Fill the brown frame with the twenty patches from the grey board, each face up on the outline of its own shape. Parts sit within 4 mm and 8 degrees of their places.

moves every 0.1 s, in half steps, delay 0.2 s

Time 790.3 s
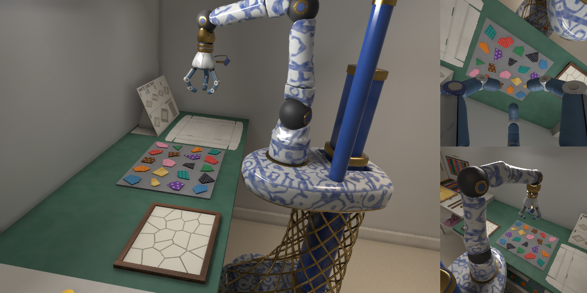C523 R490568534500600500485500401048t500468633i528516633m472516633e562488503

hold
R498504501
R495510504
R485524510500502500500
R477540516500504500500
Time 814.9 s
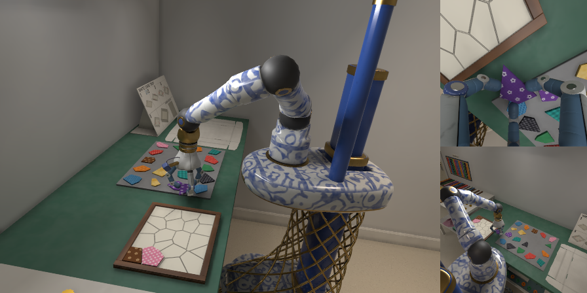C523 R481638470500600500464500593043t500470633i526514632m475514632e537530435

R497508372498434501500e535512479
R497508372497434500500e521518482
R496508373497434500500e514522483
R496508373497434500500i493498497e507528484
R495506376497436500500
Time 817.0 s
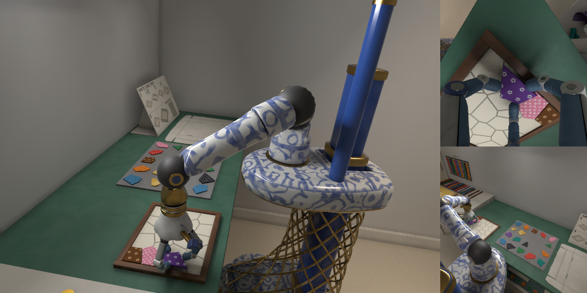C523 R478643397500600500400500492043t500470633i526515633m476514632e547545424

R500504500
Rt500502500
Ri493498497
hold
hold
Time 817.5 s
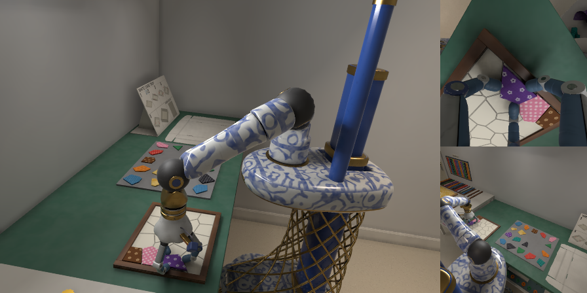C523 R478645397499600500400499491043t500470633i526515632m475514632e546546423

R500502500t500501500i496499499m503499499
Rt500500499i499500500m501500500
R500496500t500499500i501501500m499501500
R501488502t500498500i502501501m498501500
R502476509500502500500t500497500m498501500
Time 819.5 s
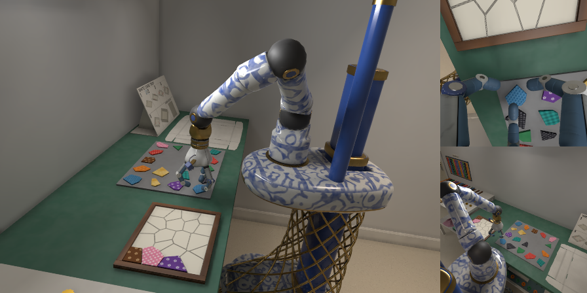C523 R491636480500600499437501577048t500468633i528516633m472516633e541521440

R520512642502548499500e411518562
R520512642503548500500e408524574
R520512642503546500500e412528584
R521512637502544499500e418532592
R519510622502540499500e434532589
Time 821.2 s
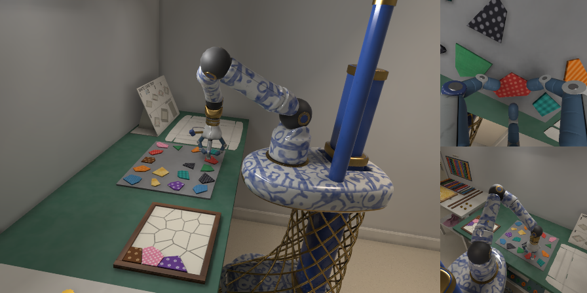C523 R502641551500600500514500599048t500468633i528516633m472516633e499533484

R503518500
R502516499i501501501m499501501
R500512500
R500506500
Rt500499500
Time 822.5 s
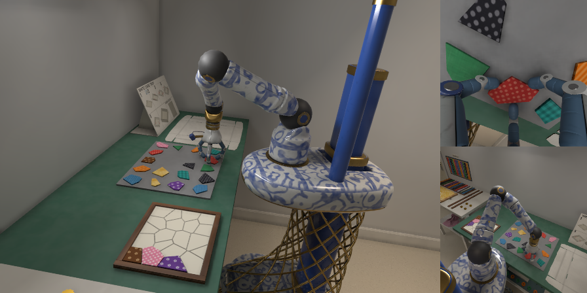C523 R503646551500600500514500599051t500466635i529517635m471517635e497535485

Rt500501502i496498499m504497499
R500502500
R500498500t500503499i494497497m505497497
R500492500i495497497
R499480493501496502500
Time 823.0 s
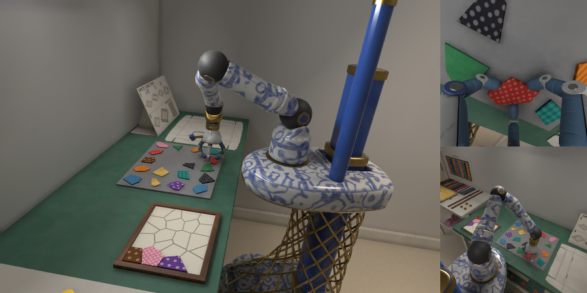C523 R503646551500600500514500599048t500467635i528516634m472516633e497536486

R499468483500488500500t500503498i495498498m506497497
R498472454500472500500e527474454
R494482424500456500500t500503499e537468429
R493486391500438500500e554462415
R492488371500426500500e574458407
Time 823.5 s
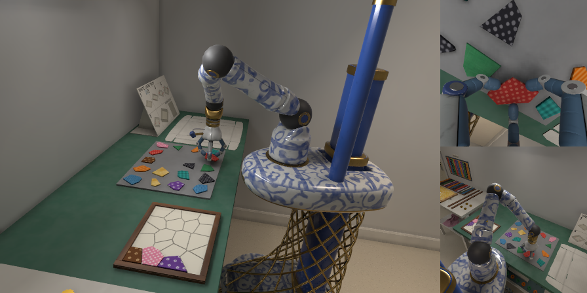C523 R502641546500600500503500600047t500468634i527514632m472516633e501530480

R491490361500420500500e585460411
R490492360500418500500e591464421
R491494361500420500500e591470434
R493496360497420500500e587476445
R493498360497418500500e581484456
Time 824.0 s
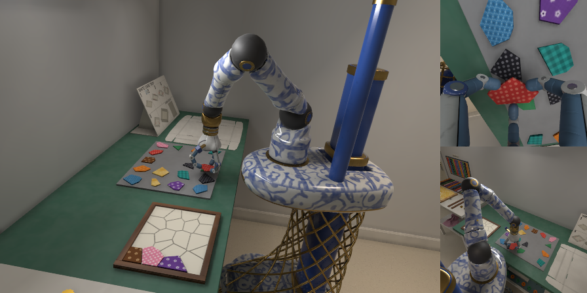C523 R499638511500600501437499578047t500468635i527514632m472516633e522520456

R491500361497418500500t500504498i496500499m506496497e573490462
R491502361497420500500e561498467
R493504360497420500500e551504470
R491506361498418501500e541510471
R491508361498418501500e532516473
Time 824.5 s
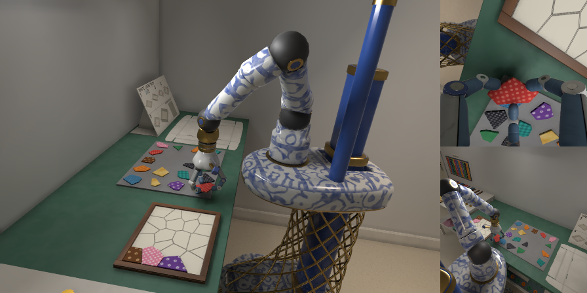C523 R496638472500600501401500510047t500468634i526515632m472516633e544516443

R491508361497420500500e521524475
R489508363497420500500e512528474
R491508364497420500500e504532473
R489508368497422500500e497536474
R489508381497428500500e492538478
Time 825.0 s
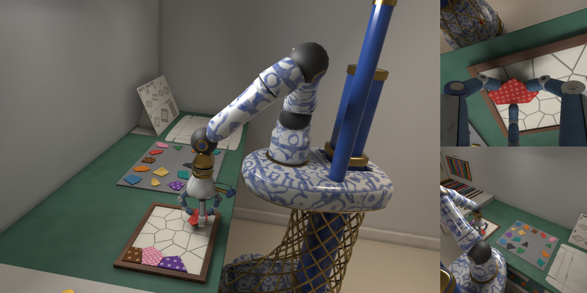C523 R494640433500600501423500436047t500468634i526515632m472516633e553522434

R491506398497440500500e487534482
R493504423497456500500e487528487
R493504448497468500500e491520492
R494502474497482500500
R497500490497494500500
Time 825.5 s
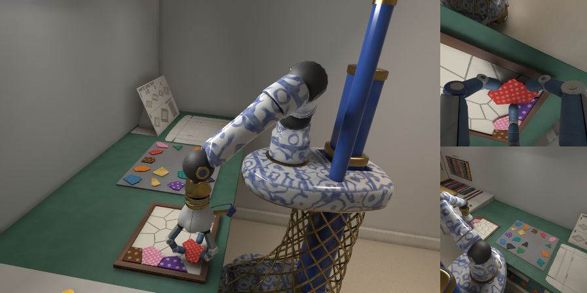C523 R492642402500600501475501403047t500468634i526515633m472516633e552532428

R499500496498498501500
hold
hold
hold
hold
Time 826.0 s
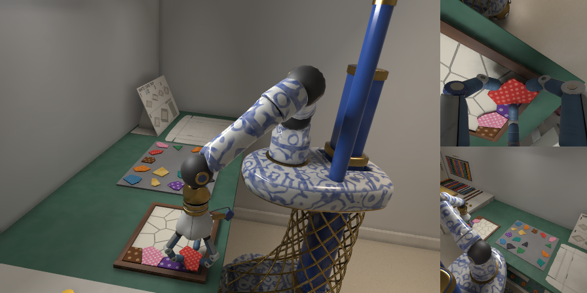C523 R491642398500600500484500401047t500468634i526515633m472516633e551534427

R503504503500496500500
R505508506500492500500
R505508506
R503506503
R500504500
R500502500
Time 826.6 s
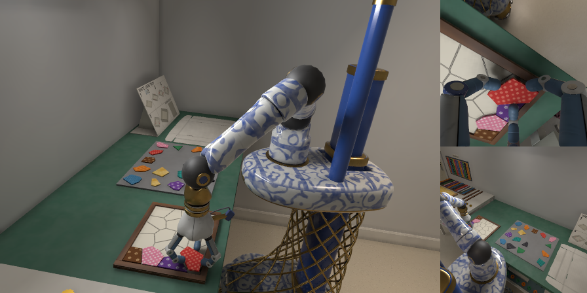C523 R492643399500600500487500401047t500468634i526515633m472516633e551533427

hold
hold
R500500500t500503499i497500500m504496498
R500500500500498500500t500501500i499500500m502499500
R500494500t500499501i501500500m500500501
R498486501i502501500m499501502
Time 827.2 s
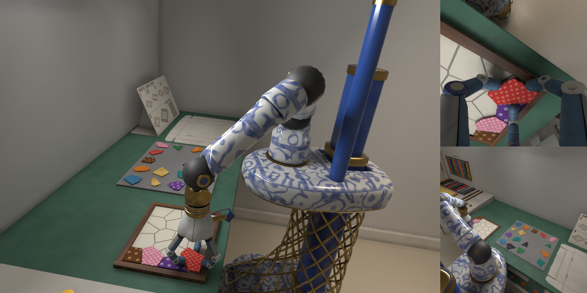C523 R492644399500600500487500401047t500468634i526515633m472516633e551534427

R497474505500504500500
R492466515500508500500t500499500i503502502
R477472538500520500500t500499500
R460480562500534500500t500499500
R445486587502548499500t500499500e473490515
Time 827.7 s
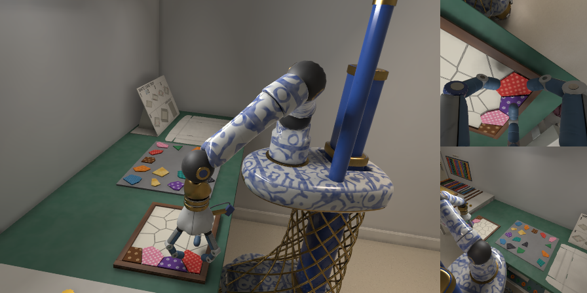C523 R491639400500600500485500401050t500467635i528516633m471517635e552531429

R435488604502558499500e464494517
R431492610500562500500e454498520
R430494613500564500500e450502521
R430496613502564499500e446510522
R430500613503562500500e440516524
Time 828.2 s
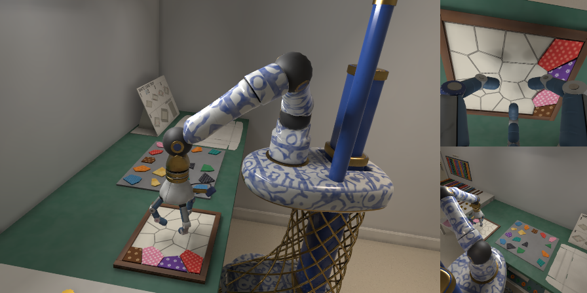C523 R476635425500600500442500419052t500466635i530517635m471517635e543527434

R429506614503562500500e437522527
R429508614500562500500e431530529
R430510613500562500500
R432512612501564502500
R432514612501562502500
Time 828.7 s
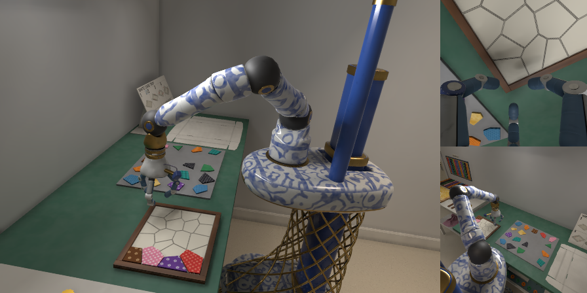C523 R456636457501600500405500467052t500466635i530517635m471517635e525533442

R435514609500560500500e431546552
R440512600500554500500e439548551
R448510585501546502500
R462508563501536502500
R472506544501524502500
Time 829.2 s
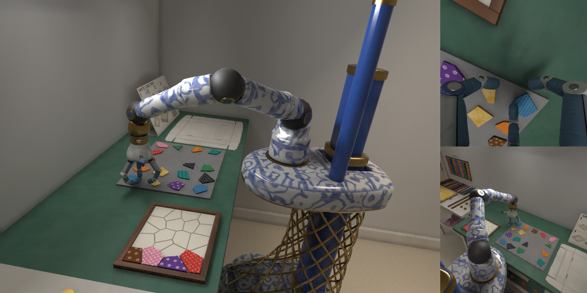C523 R438639487501600500403501525052t500466635i530517635m471517635e505544455

R485504526500514500500
R493502511
hold
R500500500501500502500
hold
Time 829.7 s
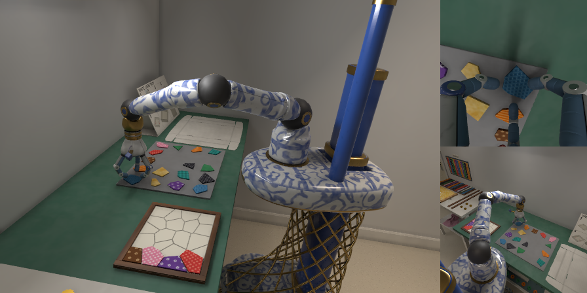C523 R431641498501600500411501545052t500466635i530517635m471517635e499550464

hold
hold
R496506501t500496504i504502505m496502505
R491514502t500496505
R494518502
R497514500
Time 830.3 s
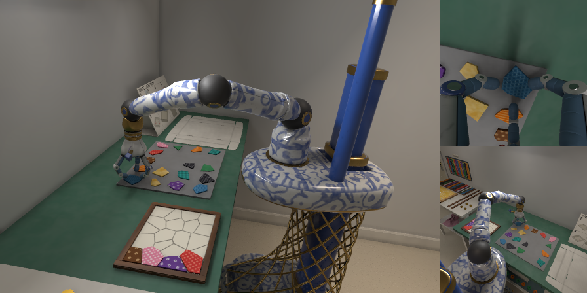C523 R431641498500600500411500545054t500465636i531518636m470517636e498550464

R500510500
hold
R500504500
hold
hold
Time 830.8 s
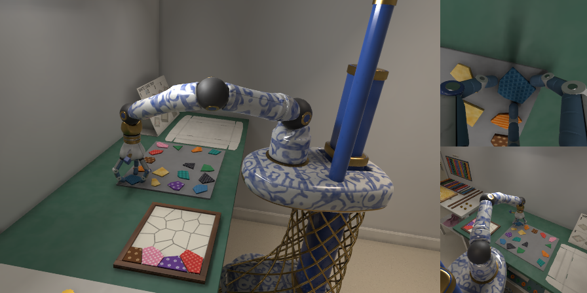C523 R430645499500600500411500545060t500462640i534519640m467519640e497552464

R502508499t500501498i497498497m503499497
R502512499t500505494i495497494m505498494
R500512500
Ri496498496m504498496
Rt500501501i499500500m501499500
R500500500t500500504i496498500m504498500
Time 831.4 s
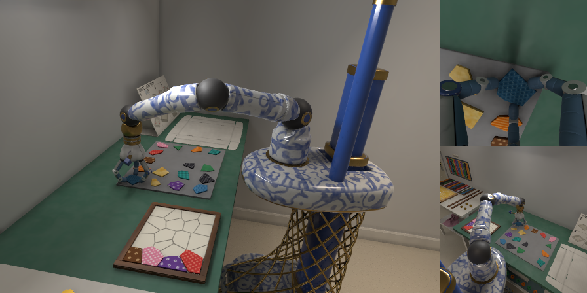C523 R430646498500600500411500545052t500466635i530517635m471517635e497553465

R500496500t500501503i494497499m505497499
R500492500t500503501i493497496m506497496
R500478494500502500500t500505498m506497496
R506464485500506500500t500505497i493497496m507498496e513482484
R515468459500514500500e523482465
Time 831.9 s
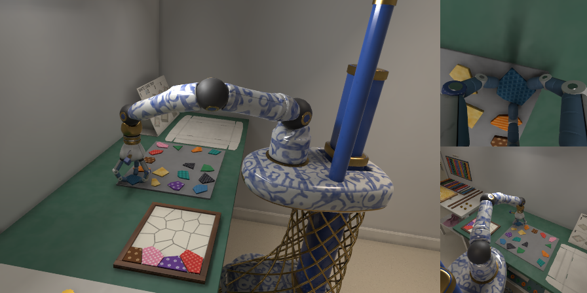C523 R430645498500600500411500545051t500465638i529516635m471515634e497552465

R523478428500524500500e534484448
R532484401502534499500e547486435
R537488383502540499500e555490428
R541494374502542499500e559496427
R543498370500544497500e558504433
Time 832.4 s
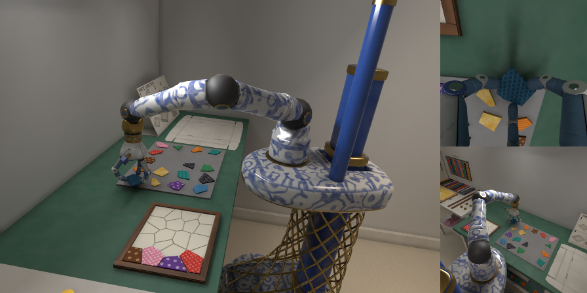C523 R435638483500600500421500561050t500466637i529516634m471515633e505547453

R543502370500544497500m507499498e559508440
R542506373500544497500e559514446
R542508376500544500500e555516451
R541510377500544500500e551520458
R537510388499540498500e540524467
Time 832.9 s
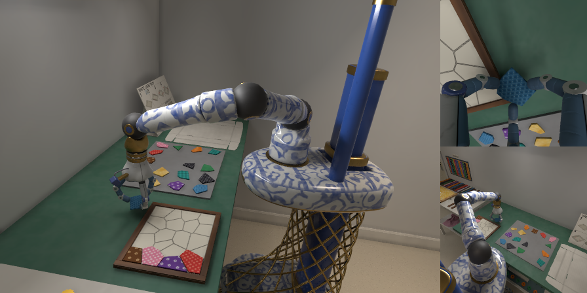C523 R446638447500600500452500588050t500466636i529516634m471516633e522549435

R531510406500534497500
R525510430500524500500
R516508450500516500500
R508504472499510498500
R504502489
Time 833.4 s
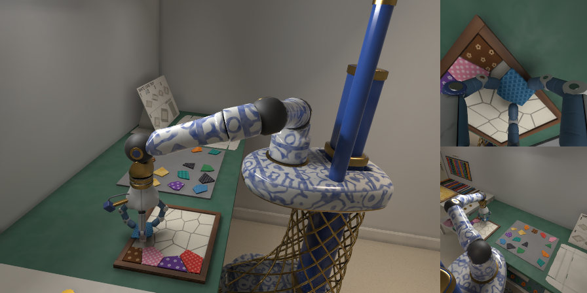C523 R456641419500600500484500599050t500467636i529516634m471516633e533554427

R502498496498502501500
hold
hold
hold
hold
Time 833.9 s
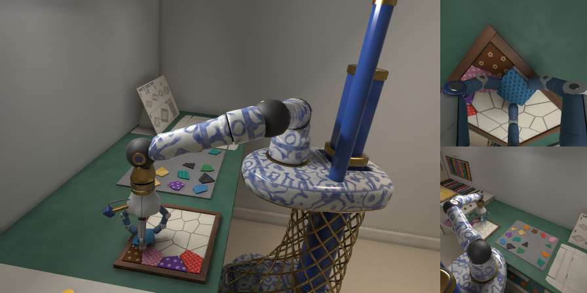C523 R457641415500600500490500599050t500467636i529516634m471516633e534555426

R500504503500502500500
R498506507500504500500
R498506507
R500506503500502500500t500504498i494496498m507499498
hold
R500502500
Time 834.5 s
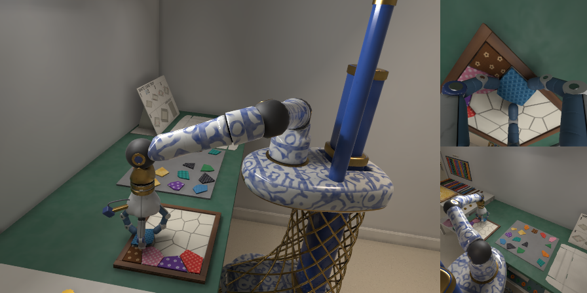C523 R456642416500600500491500600050t500467636i529516634m471516633e534555426

hold
Ri492496497
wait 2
R500502500t500502499i496498499m503499499
R502502499502502499500t500499500i500499500m501500500
R500494500t500499501i501500501m499501501
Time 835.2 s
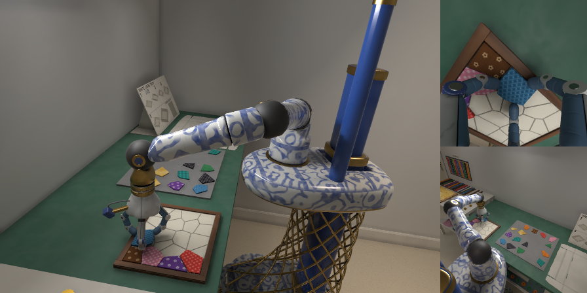C523 R456643416500600500492500600050t500467636i530516634m472517633e533556426

R500484503t500498503i502501503m498501503
R500474506498496501500t500499502i502502503m497501504
R500468513498488501500t500499500
R499474533500470500500i500501501e501480504
R495482554500450500500m499500500e495476509
